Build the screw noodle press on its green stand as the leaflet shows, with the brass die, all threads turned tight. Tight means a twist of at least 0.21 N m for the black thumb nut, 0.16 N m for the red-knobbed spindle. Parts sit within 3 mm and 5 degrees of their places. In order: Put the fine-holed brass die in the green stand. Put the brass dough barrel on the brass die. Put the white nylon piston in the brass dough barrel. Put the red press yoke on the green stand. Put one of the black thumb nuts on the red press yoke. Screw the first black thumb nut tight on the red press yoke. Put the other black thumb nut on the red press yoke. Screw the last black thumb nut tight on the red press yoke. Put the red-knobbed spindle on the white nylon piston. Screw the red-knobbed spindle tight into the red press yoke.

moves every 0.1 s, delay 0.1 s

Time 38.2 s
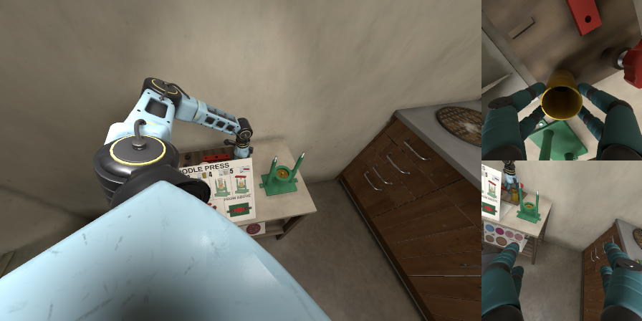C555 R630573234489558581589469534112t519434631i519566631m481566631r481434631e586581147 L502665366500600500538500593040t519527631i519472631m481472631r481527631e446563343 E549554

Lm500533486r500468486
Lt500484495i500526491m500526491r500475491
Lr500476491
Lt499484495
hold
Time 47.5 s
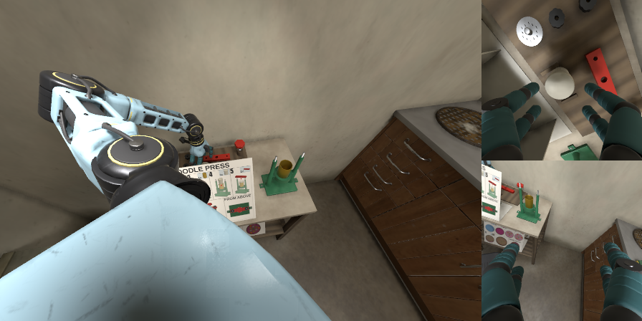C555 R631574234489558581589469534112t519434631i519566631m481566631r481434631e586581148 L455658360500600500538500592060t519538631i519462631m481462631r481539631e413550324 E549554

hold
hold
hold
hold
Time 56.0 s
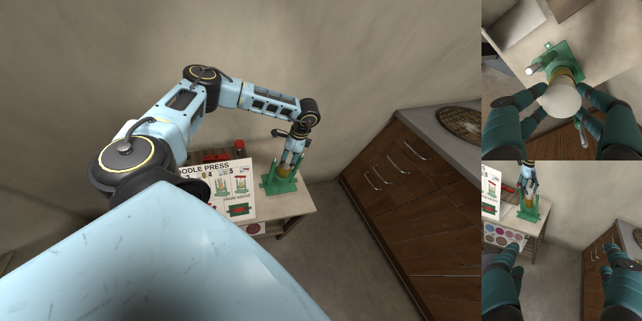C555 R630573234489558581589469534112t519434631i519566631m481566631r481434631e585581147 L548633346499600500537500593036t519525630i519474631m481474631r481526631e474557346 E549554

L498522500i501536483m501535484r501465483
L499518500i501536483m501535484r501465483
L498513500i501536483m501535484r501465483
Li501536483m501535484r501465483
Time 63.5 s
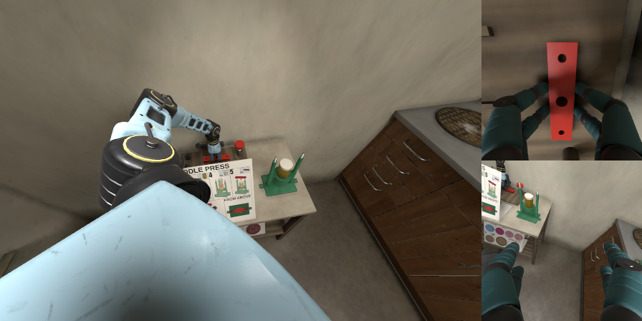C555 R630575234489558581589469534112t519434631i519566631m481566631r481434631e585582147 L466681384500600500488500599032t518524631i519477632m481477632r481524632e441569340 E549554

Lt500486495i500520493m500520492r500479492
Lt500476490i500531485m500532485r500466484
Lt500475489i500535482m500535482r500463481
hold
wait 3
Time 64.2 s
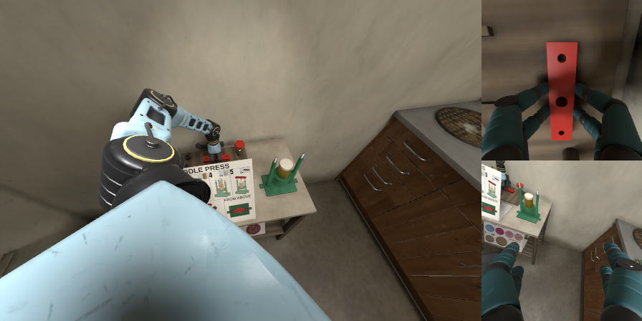C555 R630575234489558581589469534112t519434631i519566631m481566631r481434631e585582147 L466681384500600500488500599027t518522630i519478631m481478631r481522631e441569340 E549554

hold
L499498499
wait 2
L499486499
L500473498
L502460496
L505451492
L512445486
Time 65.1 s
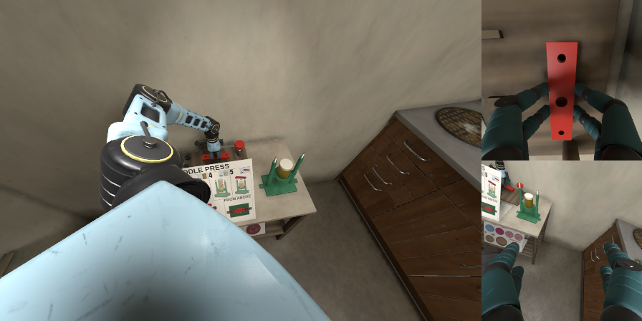C555 R630574234489558581589469534112t519434631i519566631m481566631r481434631e585582147 L466673384500600500488500599027t518521630i519478631m481478631r481522631e434562338 E549554

L519441479
L528441472
L535443469
L543446470499499499500
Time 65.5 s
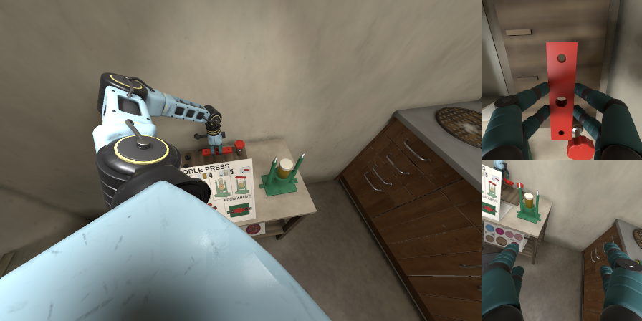C555 R630574234489558581589469534112t519434631i519566631m481566631r481434631e586582147 L473655377500600501488499599027t518521630i519478631m481478631r481522631e426555335 E549554

L549450474
L556455480
L562459485499499500500
L565462487500498500500
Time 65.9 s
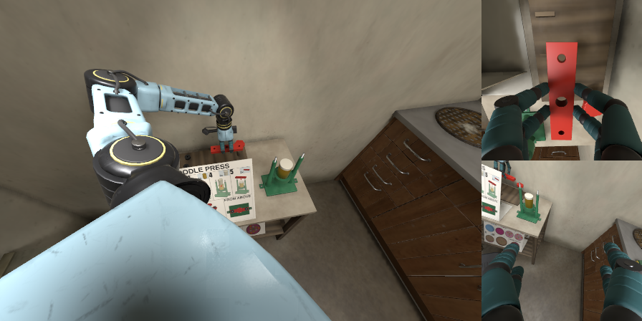C555 R630575234489558581589469534112t519434631i519566631m481566631r481434631e586582147 L489640370500600500487500599027t518521630i519478631m481478631r481522631e428554337 E549554

L566463489
L566464489500498500500e544501520
L566464489m500535481
L566464488500498499500
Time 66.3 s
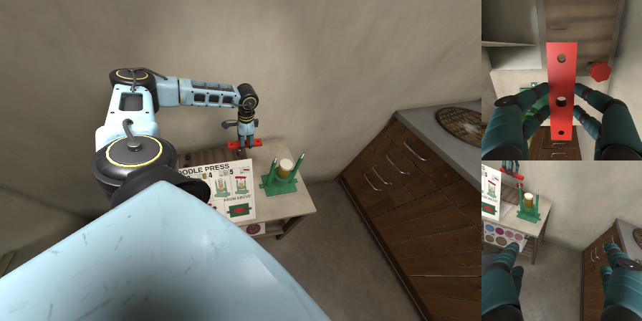C555 R630575234489558581589469534112t519434631i519566631m481566631r481434631e585582147 L510628366500600500485500599027t518521630i519478631m481478631r481522631e441555343 E549554

L565465486
L564470479500499499500
L561475470
L556484460
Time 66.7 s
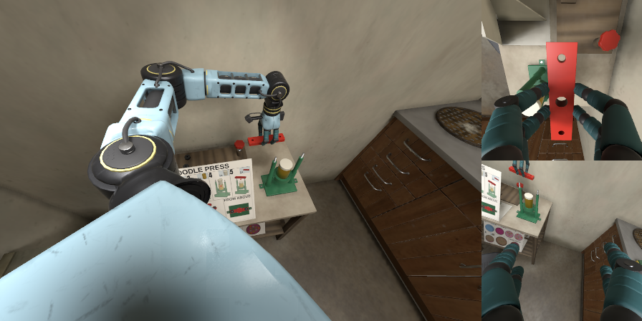C555 R630574234489558581589469534112t519434631i519566631m481566631r481434631e585582147 L531618361500600500483500599027t518521630i519478631m481478631r481522631e459555346 E549554

L549492454
L536504461
L522512472
L510512485
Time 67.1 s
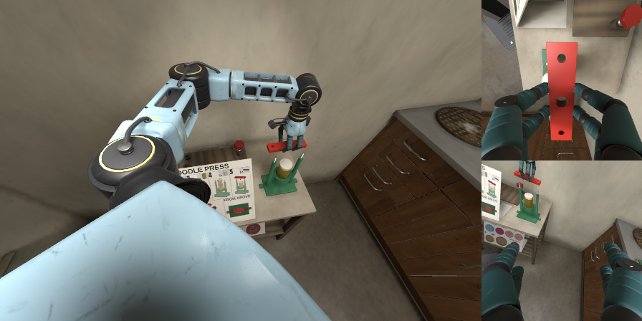C555 R630575234489558581589470534112t519434631i519566631m481566631r481434631e585582147 L547617348500600500483500599027t518521630i519478631m481478631r481522631e471556346 E549554

hold
hold
hold
hold
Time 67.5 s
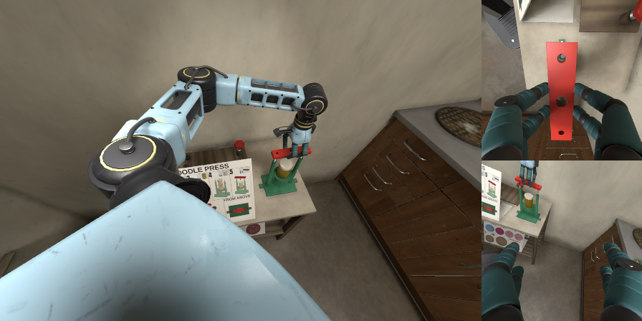C555 R630575234489558581589469534112t519434631i519566631m481566631r481434631e585582147 L549620346500600500483500599027t518521630i519478631m481478631r481522631e472557346 E549554

hold
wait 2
L498499500
hold
hold
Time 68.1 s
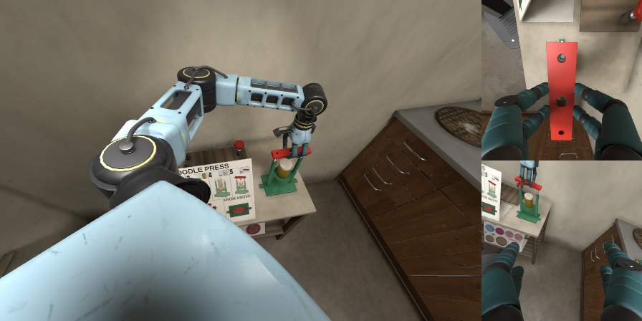C555 R630575234489558581589469534112t519434631i519566631m481566631r481434631e585582147 L549620346500600500483500599027t518521630i519478631m481478631r481522631e472557346 E549554

L498498500
Lt500477491m500536481
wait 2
L499501499
L499503499
L499506499
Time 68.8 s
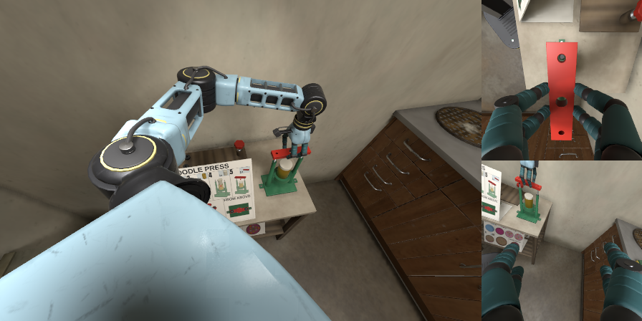C555 R630575234489558581589469534112t519434631i519566631m481566631r481434631e585582147 L549621346500600500483500599027t518521630i519478631m481478631r481522631e472558346 E549554

L499507499
L499510499
L499513499
L498515500
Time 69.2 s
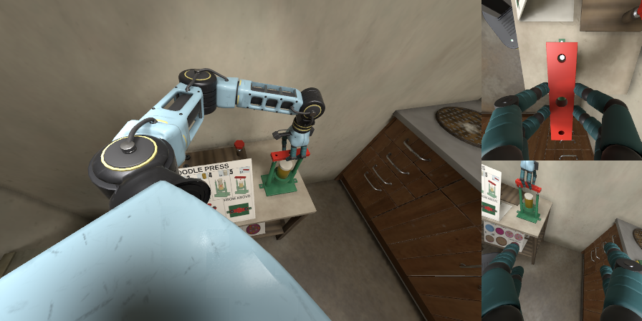C555 R630575234489558581589469534112t519434631i519566631m481566631r481434631e585582147 L549624346500600500483500599027t518521630i519478631m481478631r481522631e472559346 E549554

L498515500
L498513500
L499509499
L499505499
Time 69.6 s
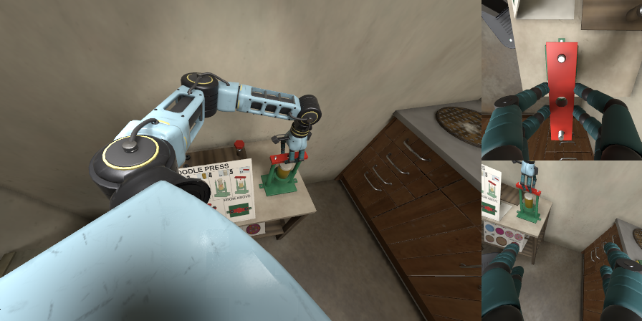C555 R630575234489558581589469534112t519434631i519566631m481566631r481434631e585582147 L549629346500600500483500599027t518521630i519478631m481478631r481522631e473561345 E549554

hold
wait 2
L498501499t500483494i500528488m500528487r500472488
Lt500494498i500510497m500510497r500490497
L498500499t500501500i500499500m500499500r500501500
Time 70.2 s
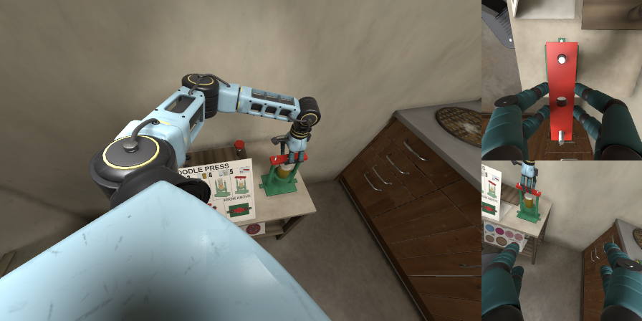C555 R630575234489558581589469534112t519434631i519566631m481566631r481434631e585582147 L549630346500600500483500599029t518523630i519477631m481478631r481523631e473561345 E549554

Lt500503500i500497500m500497500r500503500
Lt500504500i500495500m500495500r500504500
Lt500508500i500492500m500491500r500508500
Li500494500m500493500
Lt500503500m500496500r500504500
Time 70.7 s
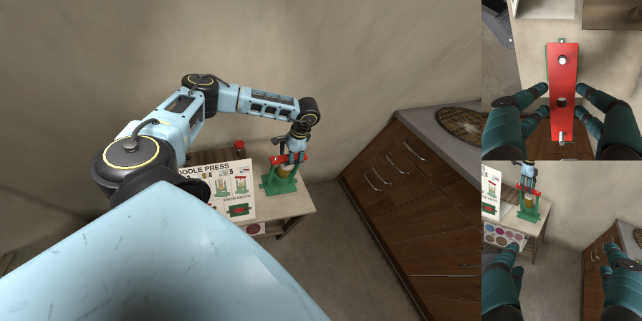C555 R630575234489558581589469534112t519434631i519566631m481566631r481434631e585582147 L548630346500600500483500599042t518529631i519471631m481471631r481529631e473561345 E549554

hold
hold
L499497500
L499487500e502492501
L498476502
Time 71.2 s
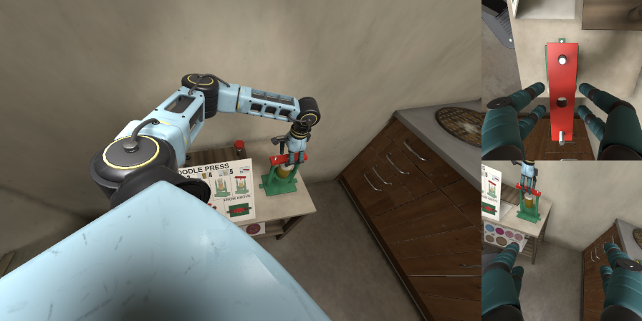C555 R630575234489558581589469534112t519434631i519566631m481566631r481434631e585582147 L549629346500600500483500599045t518531631i519469631m481469631r481531631e473561346 E549554

L492466511
L484464523
L474474538500499500500
L464488547500498501500
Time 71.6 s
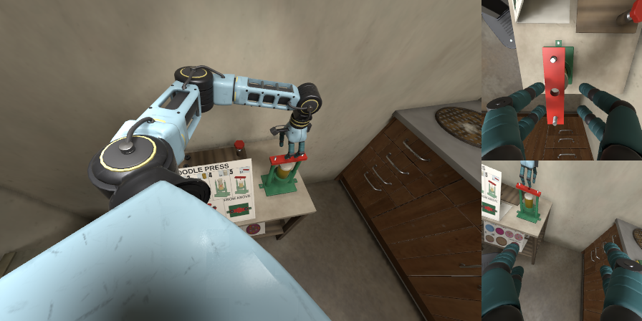C555 R630575234489557581589469534112t519434631i519566631m481566631r481434631e585582148 L545619352501600500483500599045t518531631i519469631m481469631r481531631e468556347 E549554

L454502547500496501500
L446512541500493500500
L440519532500491500500
L437523525500489500500
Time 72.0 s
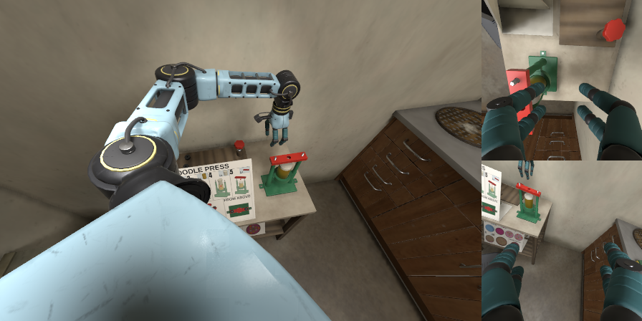C555 R630575234489558581589469534112t519434631i519566631m481566631r481434631e585582147 L529621366501600500477500597045t518531631i519469631m481469631r481531631e455556346 E549554

L435524520501488501500
L435526518501487501500
L435526517500486500500
L435526516500485500500
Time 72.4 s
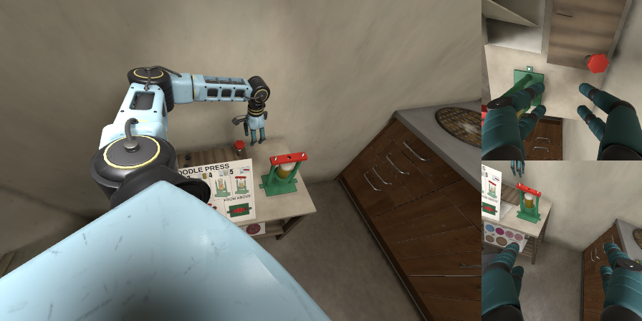C555 R630575234489558581589469534112t519434631i519566631m481566631r481434631e585582147 L509630373500600500463500593045t518531631i519469631m481469631r481531631e441556343 E549554

L434526514500485500500
L434526512500484501500
L433526510500483501500
L433526509500482500500
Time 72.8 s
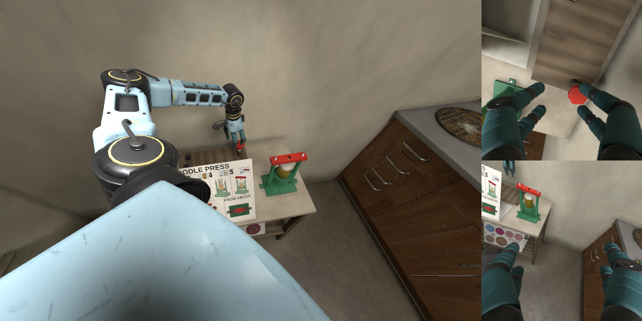C555 R630575234489558581589469534112t519434631i519566631m481566631r481434631e585582147 L487639378500600500447500585045t518531631i519469631m481469631r481531631e429555337 E549554

L433527508501481500500
L433527507501480500500
L434527506501480500500
L434527505500480500500
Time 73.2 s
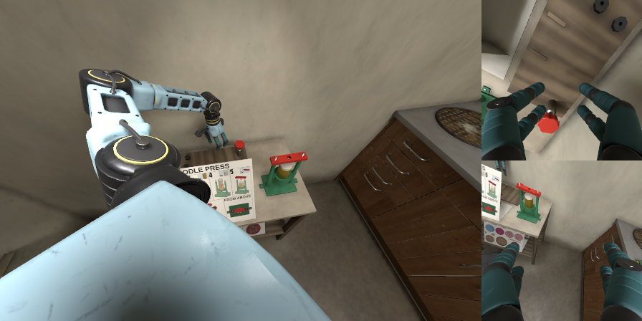C555 R630575234489558581589469534112t519434631i519566631m481566631r481434631e586582147 L466648381500600500430500571045t518531631i519469631m481469631r481531631e422552333 E549554

L434527505500480500500
L433526505500479501500
L433526505500479501500
L434527505500480501500
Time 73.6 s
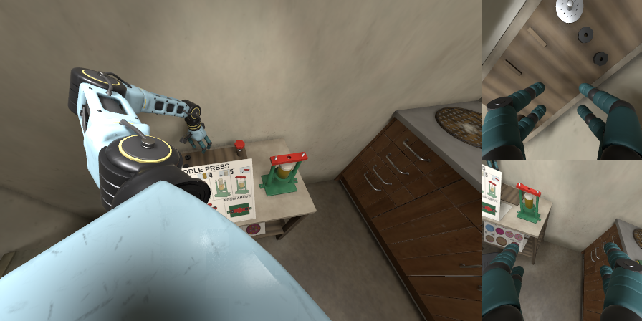C555 R630575234489558581589469534112t519434631i519566631m481566631r481434631e586582147 L445657383500600499415501553045t518531631i519469631m481469631r481531631e420552331 E549554

L439532505501482500500
L448536506501484501500
L463536507501489501500
L479532507501494501500
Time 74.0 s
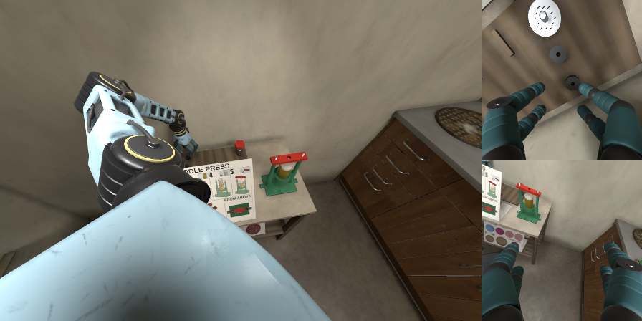C555 R631575234489558581589469534112t519434631i519566631m481566631r481434631e586582148 L427668385500600499407501536045t518531631i519469631m481469631r481531631e424557333 E549554

L491521504
L497511501
hold
hold
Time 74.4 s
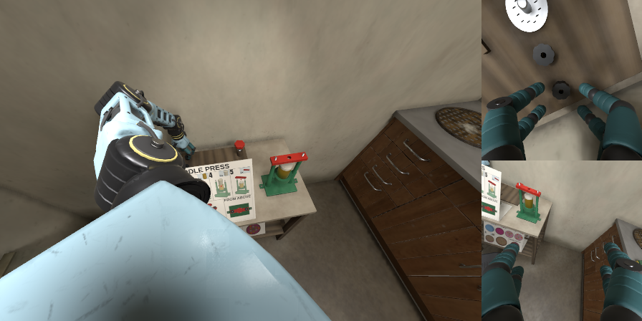C555 R630575234489558581589469534112t519434631i519566631m481566631r481434631e586582147 L424674386500600500406500534045t518531631i519469631m481469631r481531631e427562335 E549554

hold
hold
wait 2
L501499499
hold
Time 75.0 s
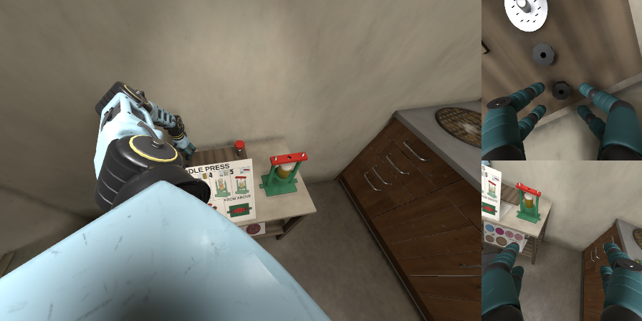C555 R630575234489558581589469534112t519434631i519566631m481566631r481434631e586582147 L425674386500600500406500535045t518531631i519469631m481469631r481531631e427562335 E549554

L501499499
hold
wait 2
L500507499t500496500i500505500m500505500r500495500
L499515499
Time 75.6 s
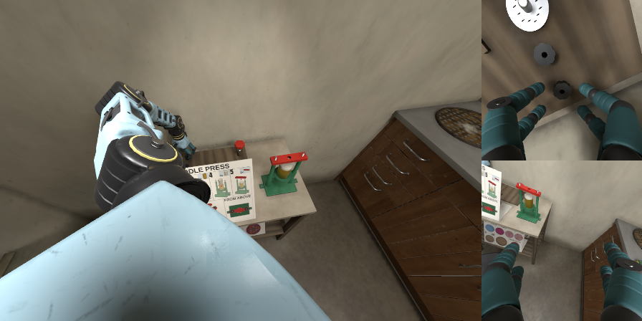C555 R630575234489558581589469534112t519434631i519566631m481566631r481434631e586582147 L425674386500600500406500535045t518531631i519469631m481469631r481531631e428562335 E549554

L499520498t500496500m500505500r500495500
L499521498t500496500i500505500m500505500r500495500
L499515498t500500501i500501500m500502500r500498500
Lt500494499i500510498m500510498r500490498
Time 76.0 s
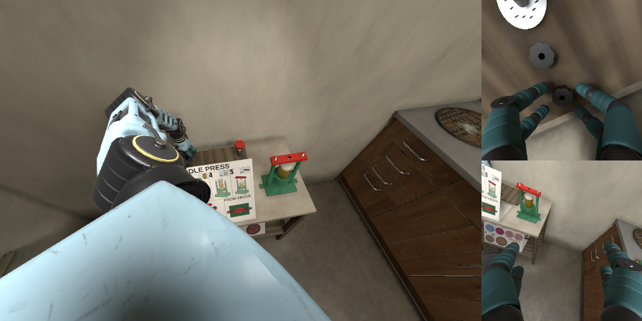C555 R630575234489558581589469534112t519434631i519566631m481566631r481434631e586582147 L425680386500600500406500535034t518525631i519475631m481475631r481525631e431568336 E549554

Lt500498500i500502500m500502500r500498500
Lt500494499i500508498m500508498r500491498
Lt500500501i500498501m500497501r500503501
Li500497501
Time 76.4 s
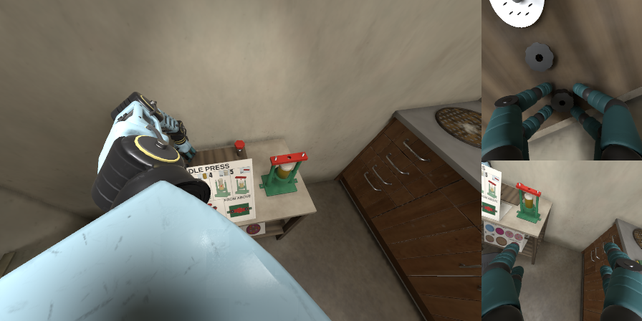C555 R630575234489558581589469534112t519434631i519566631m481566631r481434631e586582147 L425682386500600500406500535024t518521630i519481630m481481630r481519630e432569336 E549554

Lt500496501i500502501m500503501r500497501
Lt500495500m500504500r500495500
Lt500494500m500505500
Lt500494500i500505500m500505500r500495500
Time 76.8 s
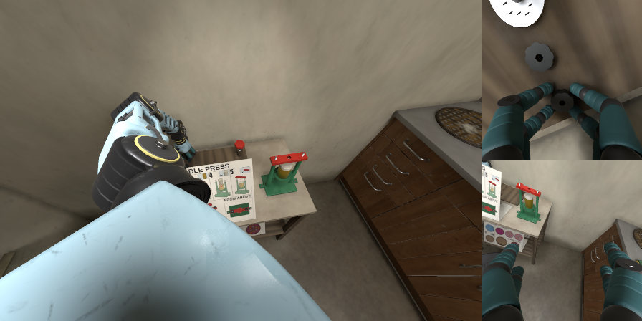C555 R630575234489558581589469534112t519434631i519566631m481566631r481434631e586582147 L425682386500600500406500535019t518517631i519482631m481482631r481517631e432569336 E549554

Lt500495500m500505500r500495500
Lt500494500i500504500m500505500r500495500
Lt500494500i500504500m500505500r500495500
Lt500494500i500502500m500505500r500499500
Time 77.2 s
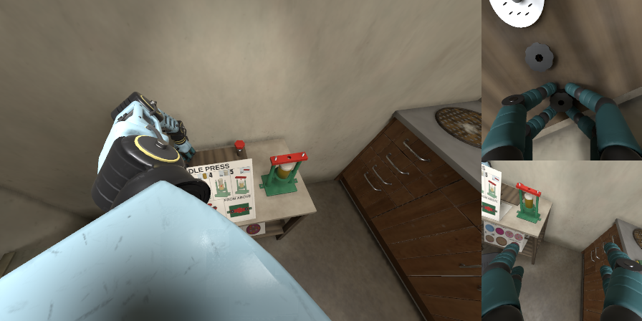C555 R630575234489558581589469534112t519434631i519566631m481566631r481434631e586582147 L425682386500600500406500535009t518511632i519486631m481487631r481513631e432569336 E549554

Lt500498499i500503499m500504499r500496499
Lt500496497i500509496m500508496r500491496
Lm500508496
Li500508497
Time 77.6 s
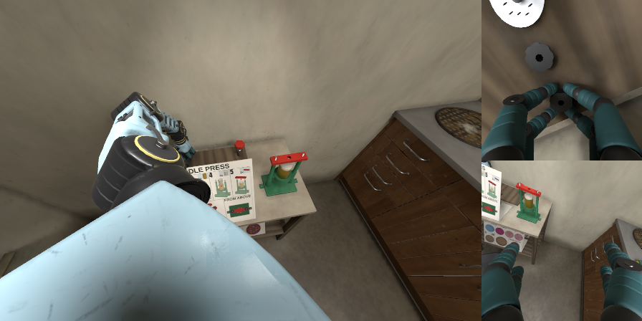C555 R630575234489558581589469534112t519434631i519566631m481566631r481434631e586582147 L425682386500600500406500535003t519508630i519489630m481490630r481509630e432569336 E549554

Lt500496498i500506498m500506497
Lm500506498
Lr500495498
hold
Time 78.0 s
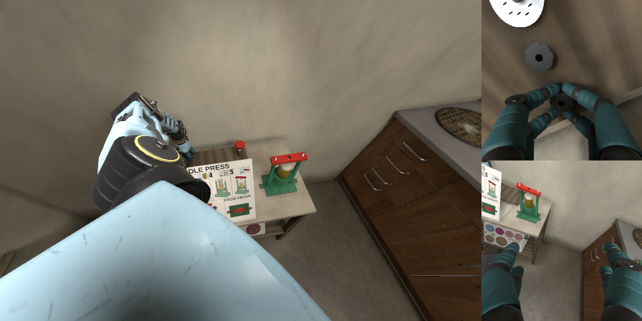C555 R630575234489558581589469534112t519434631i519566631m481566631r481434631e586582147 L425682386500600500406500535001t519508630i519490630m481491630r481508629e432569336 E549554

L500497500
L500489500
L499479499
L499472499
